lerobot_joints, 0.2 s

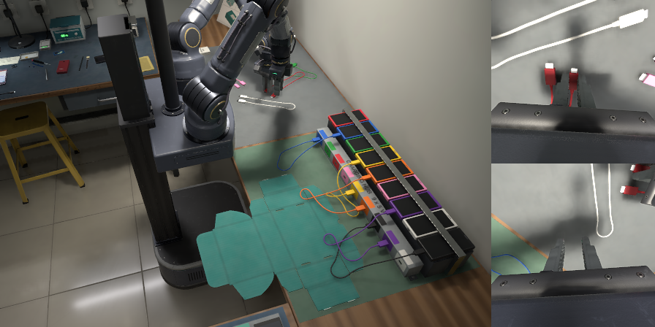R joints -29 42 7 109 -30 45 -83, 378 4 131, 0 0 -100, 62 78 0, 26. L joints 30 54 39 118 -80 51 -76, 392 173 23, 0 0 -100, -59 81 0, 12. Torso joints 552. Base. Camera -86 -1170 998, 19 68 -71, 96 -28 -2
{"right_j1.pos": -28.5, "right_j2.pos": 42.2, "right_j3.pos": 6.5, "right_j4.pos": 108.6, "right_j5.pos": -30.1, "right_j6.pos": 45.0, "right_j7.pos": -83.4, "right_grip.pos": 23, "left_j1.pos": 30.5, "left_j2.pos": 54.1, "left_j3.pos": 39.0, "left_j4.pos": 118.0, "left_j5.pos": -80.2, "left_j6.pos": 51.4, "left_j7.pos": -76.2, "left_grip.pos": 11, "t1.pos": 551.6, "forward.pos": 0.0, "left.pos": 0.0, "turn_left.pos": 0.0}

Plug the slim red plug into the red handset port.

{"right_j1.pos": -28.0, "right_j2.pos": 46.3, "right_j3.pos": 10.3, "right_j4.pos": 103.7, "right_j5.pos": -32.5, "right_j6.pos": 47.6, "right_j7.pos": -93.6, "right_grip.pos": 23, "left_j1.pos": 35.2, "left_j2.pos": 50.7, "left_j3.pos": 42.7, "left_j4.pos": 115.2, "left_j5.pos": -74.5, "left_j6.pos": 54.1, "left_j7.pos": -85.6, "left_grip.pos": 0, "t1.pos": 552.0, "forward.pos": 0.1, "left.pos": 0.0, "turn_left.pos": 0.0}
